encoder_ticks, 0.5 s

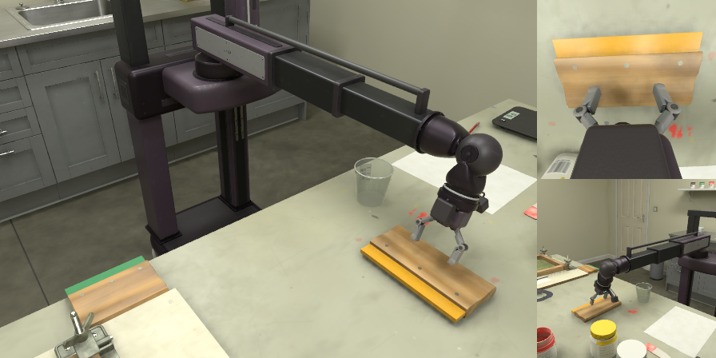R joints 0 205 188 -22 -90 89, 922 -80 903, 0 -38 -93, -100 -1 0, 70. Torso joints 583. Camera 1270 -705 1493, -68 49 -55, 59 80 -1
2053,205,188,1796,1025,3062,70,583

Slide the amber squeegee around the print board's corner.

2053,205,188,1796,1025,3062,70,555
